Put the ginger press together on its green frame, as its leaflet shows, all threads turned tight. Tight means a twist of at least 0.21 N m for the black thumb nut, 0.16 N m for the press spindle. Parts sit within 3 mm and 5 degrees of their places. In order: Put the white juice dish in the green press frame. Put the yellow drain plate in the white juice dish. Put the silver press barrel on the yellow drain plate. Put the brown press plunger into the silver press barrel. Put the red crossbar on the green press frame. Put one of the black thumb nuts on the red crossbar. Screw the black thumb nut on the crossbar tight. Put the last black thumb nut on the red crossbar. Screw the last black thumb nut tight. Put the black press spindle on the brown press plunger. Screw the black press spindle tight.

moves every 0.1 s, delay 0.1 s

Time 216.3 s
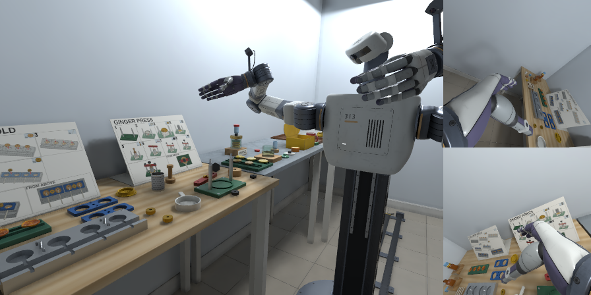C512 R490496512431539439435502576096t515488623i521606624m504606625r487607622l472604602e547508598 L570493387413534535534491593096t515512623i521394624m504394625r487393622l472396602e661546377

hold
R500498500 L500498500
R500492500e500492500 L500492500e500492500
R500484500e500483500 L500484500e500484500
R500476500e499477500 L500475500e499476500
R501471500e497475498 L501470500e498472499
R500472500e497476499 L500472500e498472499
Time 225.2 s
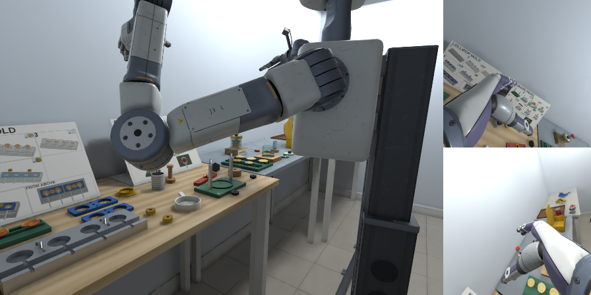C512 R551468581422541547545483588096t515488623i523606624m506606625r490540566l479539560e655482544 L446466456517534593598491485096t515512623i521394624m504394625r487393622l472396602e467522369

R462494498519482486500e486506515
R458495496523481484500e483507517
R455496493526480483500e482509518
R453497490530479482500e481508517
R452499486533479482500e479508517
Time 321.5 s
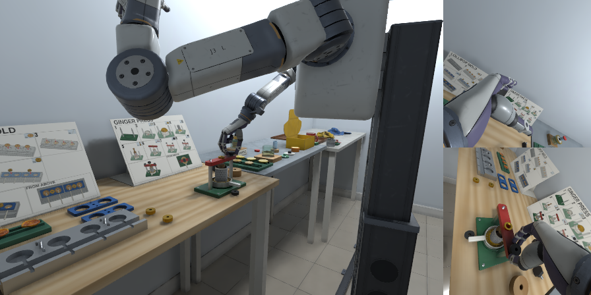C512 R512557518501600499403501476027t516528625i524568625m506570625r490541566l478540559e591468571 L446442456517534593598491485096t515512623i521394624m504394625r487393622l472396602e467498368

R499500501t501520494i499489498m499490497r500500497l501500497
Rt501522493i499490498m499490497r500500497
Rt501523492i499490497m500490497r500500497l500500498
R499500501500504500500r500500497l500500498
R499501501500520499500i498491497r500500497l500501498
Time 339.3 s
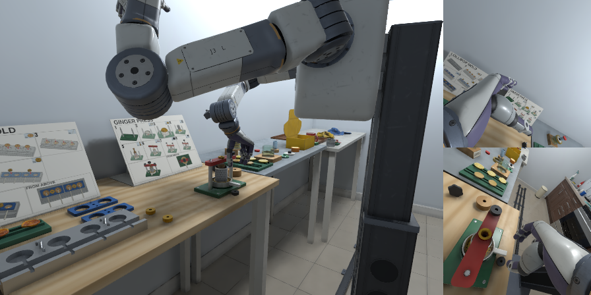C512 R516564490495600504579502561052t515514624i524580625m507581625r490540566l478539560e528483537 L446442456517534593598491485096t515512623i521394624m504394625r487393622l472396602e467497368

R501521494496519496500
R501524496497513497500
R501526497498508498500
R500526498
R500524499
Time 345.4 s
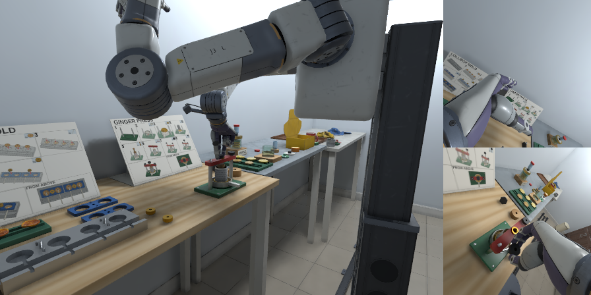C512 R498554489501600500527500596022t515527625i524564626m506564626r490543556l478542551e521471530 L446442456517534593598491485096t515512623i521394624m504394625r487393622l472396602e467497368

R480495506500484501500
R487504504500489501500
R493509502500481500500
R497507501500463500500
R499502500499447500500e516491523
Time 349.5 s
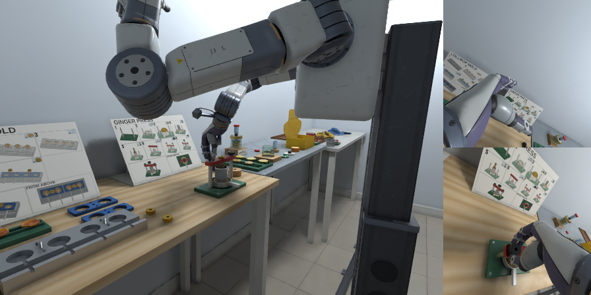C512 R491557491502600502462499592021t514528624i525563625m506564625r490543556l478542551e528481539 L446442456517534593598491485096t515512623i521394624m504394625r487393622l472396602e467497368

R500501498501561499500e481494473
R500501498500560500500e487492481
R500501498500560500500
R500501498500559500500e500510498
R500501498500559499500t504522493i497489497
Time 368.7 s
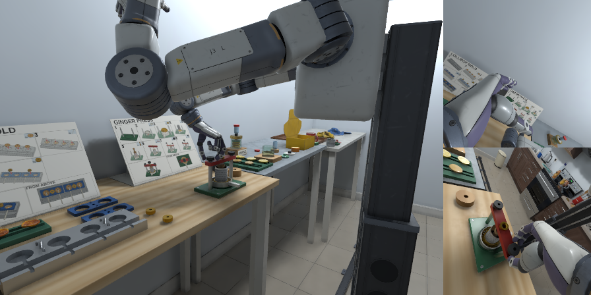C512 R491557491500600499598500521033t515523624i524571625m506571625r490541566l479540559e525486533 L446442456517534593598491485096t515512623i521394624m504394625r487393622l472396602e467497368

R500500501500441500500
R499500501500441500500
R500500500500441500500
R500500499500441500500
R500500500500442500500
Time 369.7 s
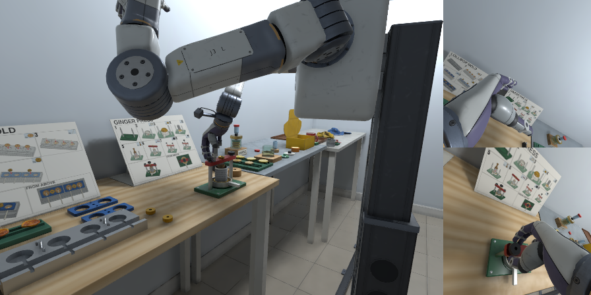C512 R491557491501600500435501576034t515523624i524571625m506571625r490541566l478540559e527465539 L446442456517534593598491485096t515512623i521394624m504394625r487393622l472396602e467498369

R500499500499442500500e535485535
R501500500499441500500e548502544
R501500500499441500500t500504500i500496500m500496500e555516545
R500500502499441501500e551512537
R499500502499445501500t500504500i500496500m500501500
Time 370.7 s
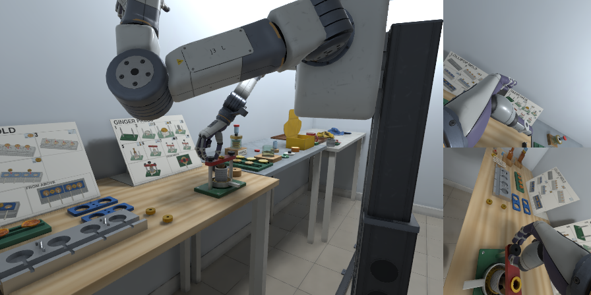C512 R491557491500600500410500457028t515527624i524567625m506571625r490541566l478540559e550460558 L446442455517534593598491485096t515512623i521394624m504394625r487393622l472396602e467498368

Rt502519494i499490497m500491497
R498500499500504500500t502520493i499490497m500492497r500500497l501500497
R498500499500522500500t502521493i498489497m500491497r500500497
R499500499500542500500l500500498e497535500
R499500500500556500500m499493498r500500497l500500498
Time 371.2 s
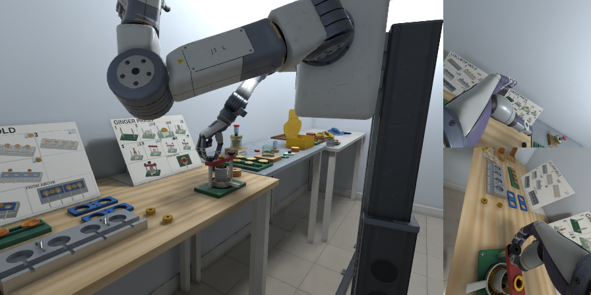C512 R491557491501600499404500473022t515529624i523564625m507567624r490540561l479540556e551463559 L446442456517534593598491485096t515512623i521394624m504394625r487393622l472396602e467498368

R499500501501560500500i499490497l500500498
R499500501501560500500
R499500501501559500500r500501497l500501498
R500500501501559499500e465526466
R500500501501559499500e464512464
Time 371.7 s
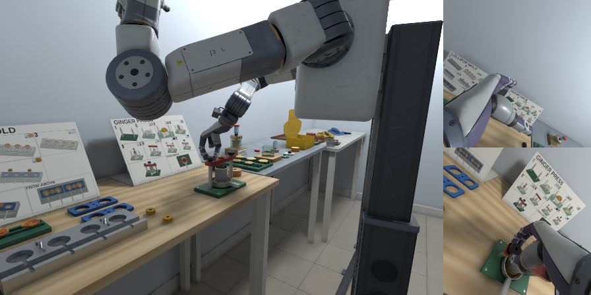C512 R491557490500600499430501571022t515529624i524565625m506567624r490541557l478541552e536483547 L446442455517534593598491485096t515512623i521394624m504394625r487393622l472396602e467498369

R500500501501559499500t502518494i498491497m500494498r499501499l500501499e462491462
R501500501501559499500t502514496i498493498m500495499l500501499e465480463
R501500501501559499500r500501499e473482469
R502500501501559499500r500502499e482493476
R502500500500559499500t501515496i499491498e489497484
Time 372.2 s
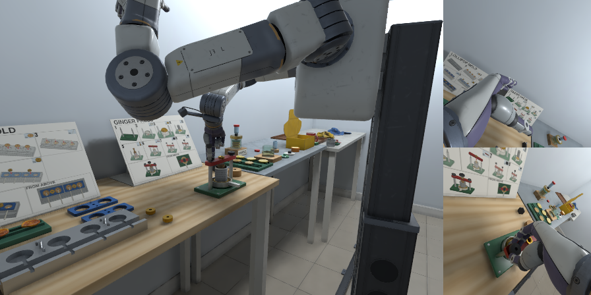C512 R490557491500600500520500598022t516529624i524565625m506568625r490543556l478542551e522478531 L446442455517534593598491485096t515512623i521394624m504394625r487393622l472396602e467498369

R502500500500559500500t501518495i499490498m500494498r500501500e493501489
R502500500500559500500t501520494i498489497m500493498e497501495
R502500499500559500500t502521493i498489496m500493497
R502500499499559500500
R502500499499559500500e513512517
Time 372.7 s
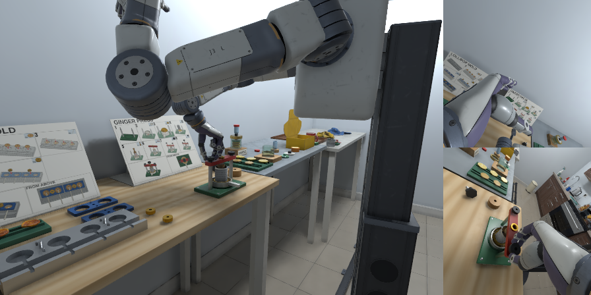C512 R490557491500600501588500547022t516529624i524565625m506567625r490543556l478542551e521479528 L446442456517534593598491485096t515512623i521394624m504394625r487393622l472396602e467498369

R502500499499559500500
R502500498499559500500
R502500498499559500500
R502500498499559500500
R502500497500559501500
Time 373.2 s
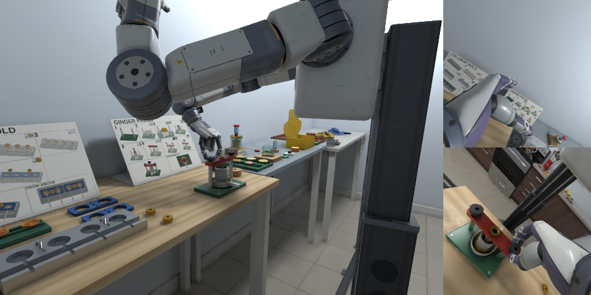C512 R491557491501600500588499453022t516529624i524565625m506567624r490543556l478542551e529484539 L446442456517534593598491485096t515512623i521394624m504394625r487393622l472396602e467498369

R501500497500559501500
R501500497499560501500
R500500498499559501500t501517495i498492498m500495499
R500500498500558501500t500506499i499497500m500498500
R500500498500555501500t500499500i500501500m500501500
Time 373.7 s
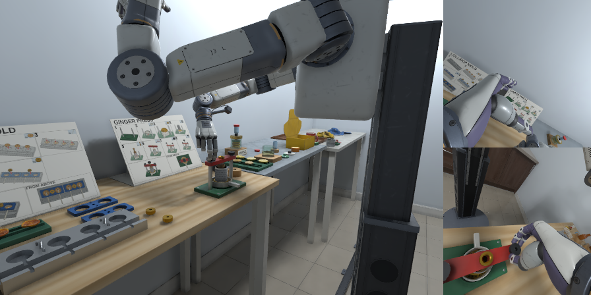C512 R491557491502600501501501400023t515528624i524565625m506567624r490543556l478542551e551484558 L446442456517534593598491485096t515512623i521394624m504394625r487393622l472396602e467498369

R500499497499538501500t500497500i500503500m500503500
R499500498498518501500t501497500i500504500m500504500
R499500499m500502500
Rm500499500
hold
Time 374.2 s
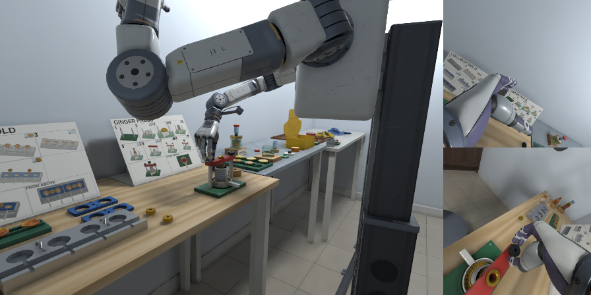C512 R491557491501600499468499405031t515524625i524569625m506570624r490543556l478542551e557482561 L446442456517534593598491485096t515512623i521394624m504394625r487393622l472396602e467498369

R501500500501491500500
R501500500501472500500
R500501500500453500500
R499500500499444500500t500499500i500501500m500501500r500499502l500499501
R498500500499442500500r500498506l500500503
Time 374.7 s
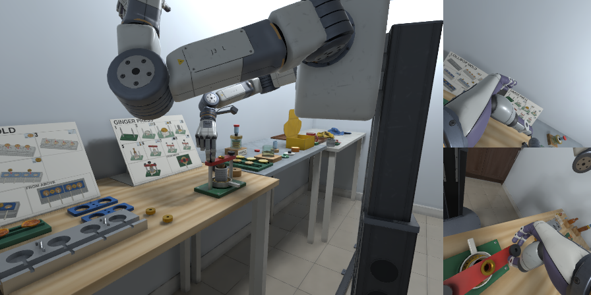C512 R491557491500600500509500400030t516524625i524569625m506569624r490543556l478542551e552484558 L446442456517534593598491485096t515512623i521394624m504394625r487393622l472396602e467498369

R499499499500441500500t499499500r500498505l500500503
R500500499500441500500i500501500m500501501r500500504l500500503
R501500500501441500500r500500502l501497504
R500500501501441500500r500500502
R499500501501441500500r500500502l501499503
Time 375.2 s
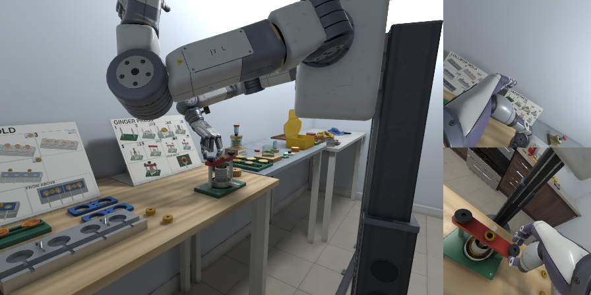C512 R491557491500600499587499451033t515522625i524570625m506570625r490541563l478539557e533486543 L446442456517534593598491485096t515512623i521394624m504394625r487393622l472396602e467498369

R499500500500440500500r500500502
R500500500501440500500
R500499500501441501500i499500500r500499501l500500501
R500500501501441501500
R500500501500441500500r500499501
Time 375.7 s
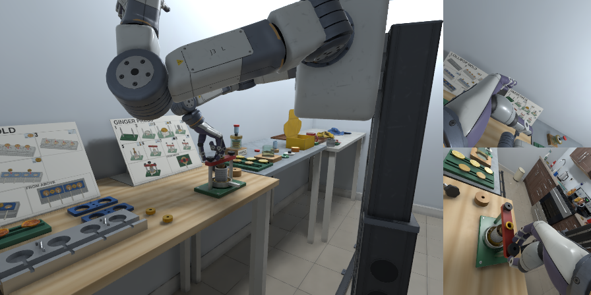C512 R491557491500600499589500545033t515523625i524571625m506570625r490541565l479539559e522482530 L446442456517534593598491485096t515512623i521394624m504394625r487393622l472396602e467498369

R500500500500441500500
R500500500500441500500
R500500500500442500500e500475503
R500500500500442500500
R501500500500442500500e510481516
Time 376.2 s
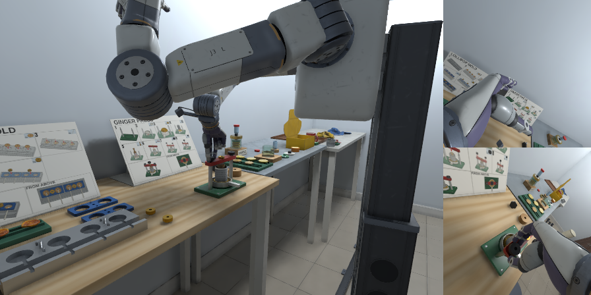C512 R491557491500600500512500599033t515523625i523571625m506570625r490540566l479539559e521473529 L446442456517534593598491485096t515512623i521394624m504394625r487393622l472396602e467498369

R500499500500442500500e517488525
R500500501500441500500
R500500501499441501500
R501500500499442500500
R501500499499442500500e540495540
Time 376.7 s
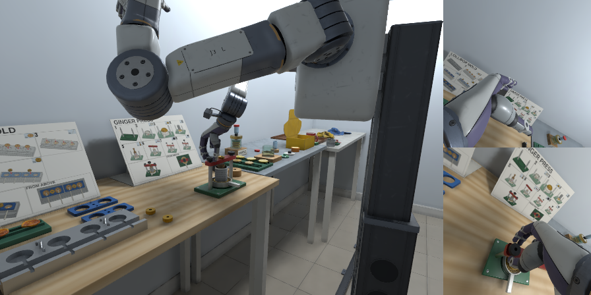C512 R491557491501600500424501565033t515523625i523571625m506570625r490540566l479539559e528464539 L446442456517534593598491485096t515512623i521394624m504394625r487393622l472396602e467498369

R500500499499442500500e552515547
R500500501499442501500t500506500i500495500m500495500e558524546
R499500503499441501500m500499500e545505531
R499500502499449501500t500505500i500495500
R498499500499469501500t500505500i501500500
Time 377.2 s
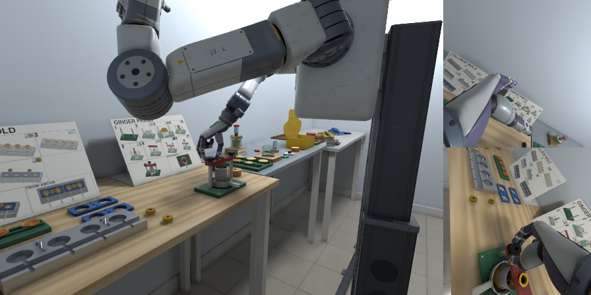C512 R491557491501600500403501474026t515527625i524567626m506569626r490540566l479539559e549466558 L446442456517534593598491485096t515512623i521394624m504394625r487393622l472396602e467498369

Rt500503499i500498499m500497499
Rt501512497i499494499m500493498r500500498l500500498
Rt502520493i498490497m500490496r500500497l501500497
R499500501499502500500t502523492i499490497m500490496r500500497
R499500501500518500500t502523492i499490497m500489496r500500497l501501497
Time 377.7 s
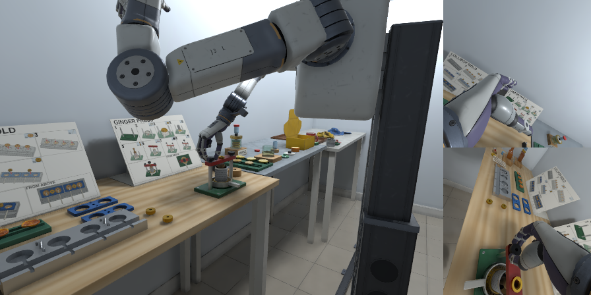C512 R491557491501600500410500457022t516529624i523564625m506567625r490540564l479539557e550461558 L446442456517534593598491485096t515512623i521394624m504394625r487393622l472396602e467498368

R498500501500539500500r500500497e499533501
R498500501500555500500r500500497l500500498
R499500501501558500500r500500497l500500498
R499500501501559500500
R499500501501560500500r500501498l500501498
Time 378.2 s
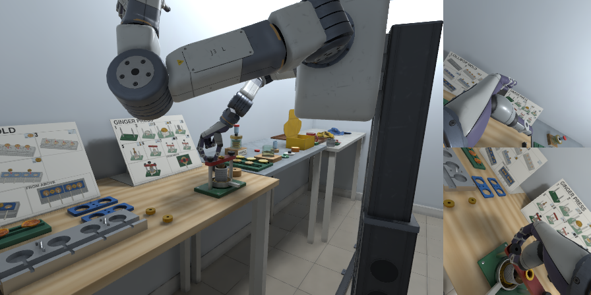C512 R491557490500600499403501526021t516529624i524564625m506567625r490540559l479540554e547474557 L446442456517534593598491485096t515512623i521394624m504394625r487393622l472396602e467498369

R500500501501560500500e465527467
R501500501501560499500e464515464
R501500501501559499500r499501498l500501499e462495462
R502500501501559499500e464479464
R502500501501558499500e471483467
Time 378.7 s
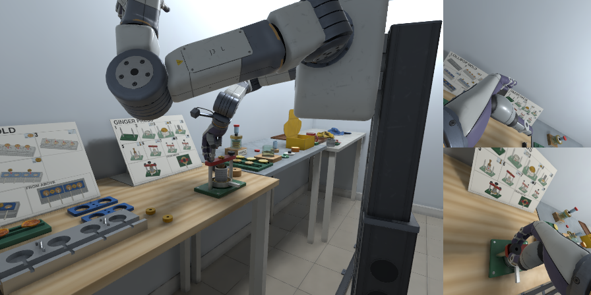C512 R490557491500600499468501595021t516530624i524564625m506567625r490541557l478541552e530483541 L446442456517534593598491485096t515512623i521394624m504394625r487393622l472396602e467498369

R502499501501559499500t500522493r500502499e479489473
R502499500500559499500e486495480
R503500500500559499500e493498489
R503500499499559500500e496500494
R503500499499559500500
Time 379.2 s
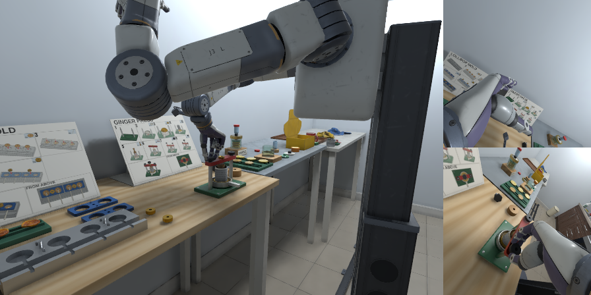C512 R490557491500600500561500579022t517529624i524564625m507567625r490543556l478542551e521478529 L446442456517534593598491485096t515512623i521394624m504394625r487393622l472396602e467498369

R502499498499559500500
R502500498499559500500
R502500498499559500500
R502500497499560500500
R502500497499559500500
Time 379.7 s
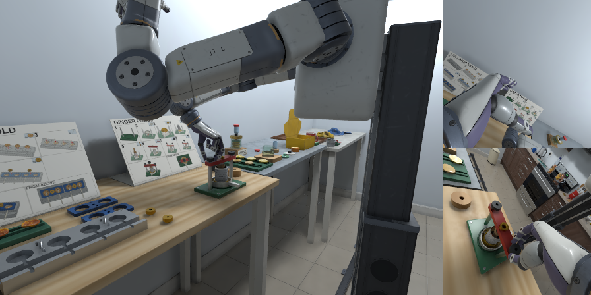C512 R491557492500600500600500494022t517529625i524564625m507566625r490543556l478542551e524483533 L446442456517534593598491485096t515512623i521394624m504394625r487393622l472396602e467498369

R501500497500559500500
R501500497500559501500t498523492
R500500497500559501500
R500499497499559501500
R499500497499559501500t499520494i498492498m499492498
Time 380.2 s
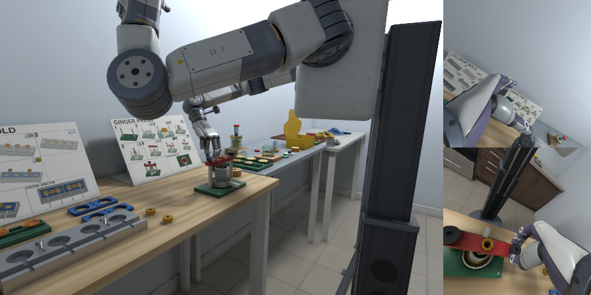C512 R491557491501600501551500414022t515528625i524563625m507566625r490543556l478542551e539486548 L446442456517534593598491485096t515512623i521394624m504394625r487393622l472396602e467498369

R499500498500559502500t501509498i499497499m500496499
R498499498500558502500t503500500i500502500m500501500
R498499498499542502500t504498500i500504500m500502499
R498499499498521501500t505496500i500505500m500504499
R499500500499506501500i500504500m500504500
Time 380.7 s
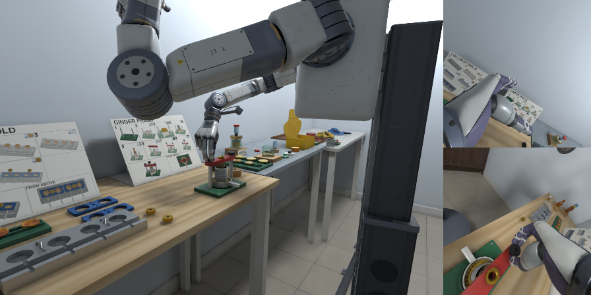C512 R491557491501600499468500405029t515524625i524567625m506569624r490543556l478542551e557483561 L446442456517534593598491485096t515512623i521394624m504394625r487393622l472396602e467498369

R500500500m500501500
hold
Rm500499500
R500500501501494500500
R500501501501475500500t500499500i500501500r500499502l500499502
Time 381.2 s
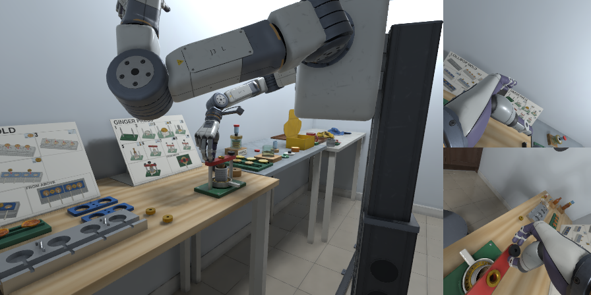C512 R491557491500600499470500405032t516523625i524569625m507570624r490543556l478542551e557484561 L446442456517534593598491485096t515512623i521394624m504394625r487393622l472396602e467498369

R499501500500455500500t499499500m500501501r500498506l500499503
R499500499499443500500t499500500r500499504l501497504
R499499499499440500500r500497504l501499505
R499499499500439500500r500498504
R500499499500439500500l500500503
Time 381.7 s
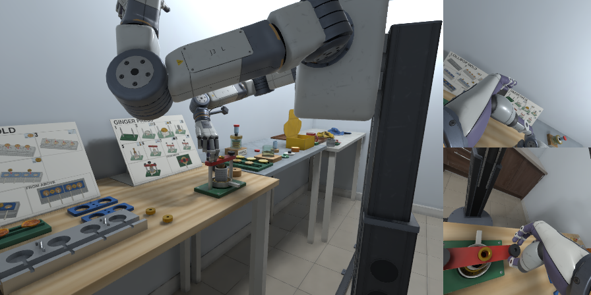C512 R491557491500600499553499415033t515523625i524570625m507571625r490539563l479539557e541487550 L446442456517534593598491485096t515512623i521394624m504394625r487393622l472396602e467498369

R500500500501440500500r500500502
R500500500501439500500r500500502l500500501
R500500500501439500500r500501501
R500500500501439500500r500501501
R500500501501439500500
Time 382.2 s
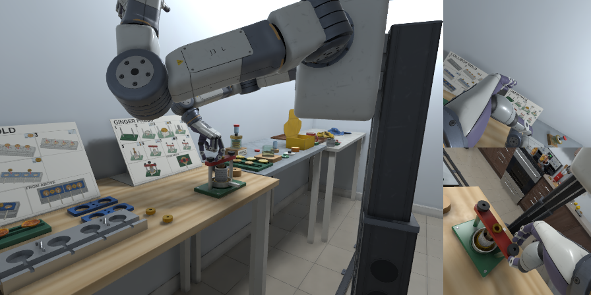C512 R491557490500600499600500498033t515523625i524570625m507571625r490540565l478539559e526485534 L446442456517534593598491485096t515512623i521394624m504394625r487393622l472396602e467498369

R500500501500439500500r500500501e484484481
R499500501500440500500l500500501
R500500500500440501500
R500500500500440501500
R500499500500440500500
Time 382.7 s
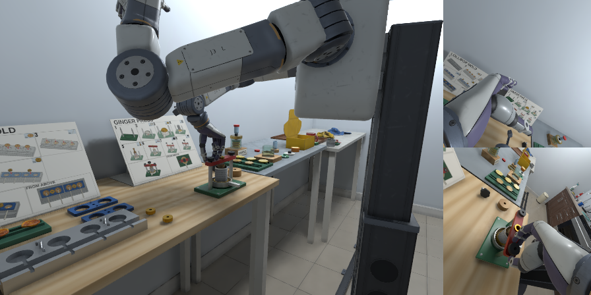C512 R491557491500600499563501578033t515523625i524570625m507571625r490540566l478539560e521479529 L446442456517534593598491485096t515512623i521394624m504394625r487393622l472396602e467498369

R500500500500440500500
R500500500500440500500
R501500500500440500500e512481519
R501500500500440500500e517484524
R500500500500440501500
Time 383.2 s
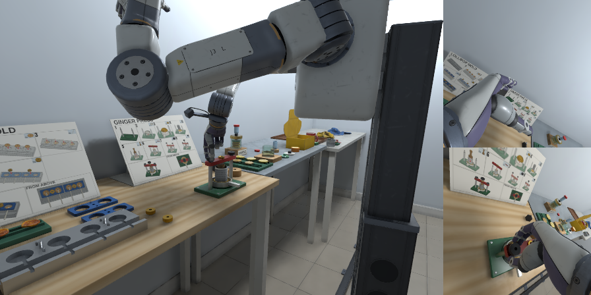C512 R491557491501600499458501591033t515523625i524570625m507571625r490540566l478539560e524467535 L446442455517534593598491485096t515512623i521394624m504394625r487393622l472396602e467498369

R499499500500441501500
R500499500499441500500e531482531
R501500499499440500500e544499542
R501500500499439500500e555516547
R500500502499445501500e554519542
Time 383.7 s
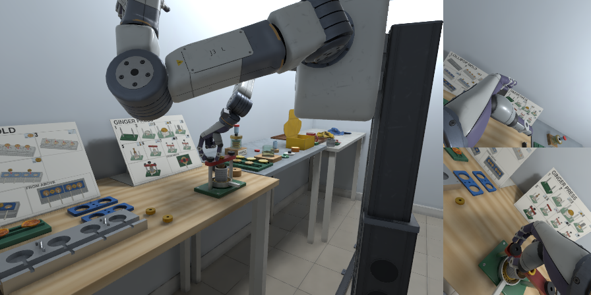C512 R491557490501600500403501524033t515523625i524570625m507571625r490540566l478539560e536461547 L446442455517534593598491485096t515512623i521394624m504394625r487393622l472396602e467498369

R499499503499464502500
hold
hold
Rt500506500i500496501m500495500
hold
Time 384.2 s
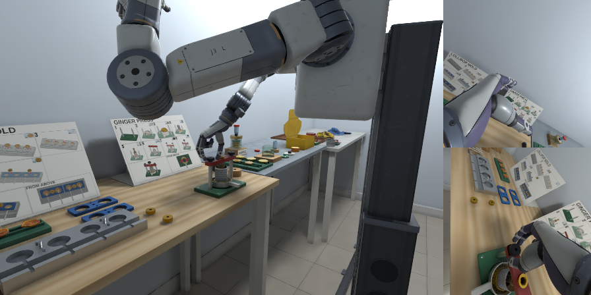C512 R491557490500600500402500482033t515523625i524570625m507571626r490540566l478539560e549466558 L446442455517534593598491485096t515512623i521394624m504394625r487393622l472396602e467498369

Rt500505500i500495500m500494500
Rt500500499i500493500m500499500
hold
Rt500503499i499499499m500497498
Rt501516497i498494498m499491497r500500498l501500498
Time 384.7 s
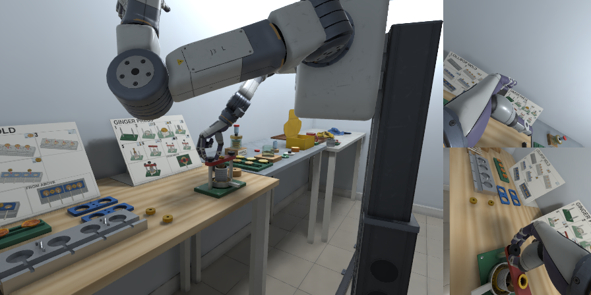C512 R491557490500600499401500483025t515525624i524563626m507567626r490540566l478539560e549466558 L446442455517534593598491485096t515512623i521394624m504394625r487393622l472396602e467498369

Rt502527492i498489496m499487495r500500497
R500500500500501500500t503529490i498487496m499486495r500500497l501500497e501506500
R500500500500508500500i498486495m500485494r500500497e502515502
R499500500500516500500t502528489r500500497l501500497e502521502
R499500501500520500500t503530488i497485494m499484493r500500497
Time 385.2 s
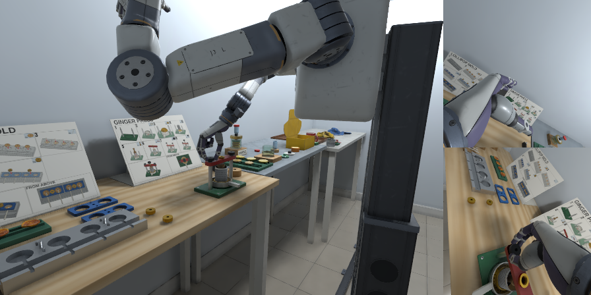C512 R491557490500600499400500492021t514529624i524562625m507566625r490540562l479539556e550470559 L446442456517534593598491485096t515512623i521394624m504394625r487393622l472396602e467498369

R500500501500521500500t505531487m499483493r500500497l500500498
R500500501501521500500r500500497l500500498
R499500502501521499500t508531488l500500498
R500500502500521499500
R500500503500522500500r499501499l500501498e485505489
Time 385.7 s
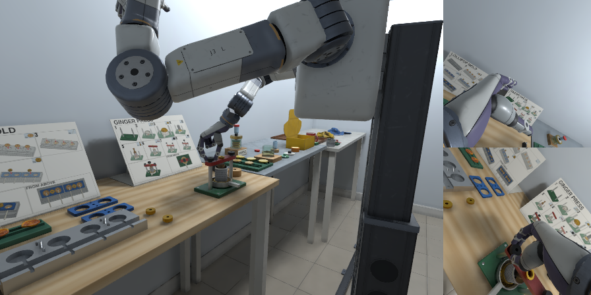C512 R491557490500600499403501522020t512529624i524561625m507567626r491540558l479540553e546476556 L446442455517534593598491485096t515512623i521394624m504394625r487393622l472396602e467498369

R501501503501522500500
R501500503501522500500
R501500504501522499500t509530488i498488496m498481492r500501499l500501499
R502500504500522499500
R502500504500522500500
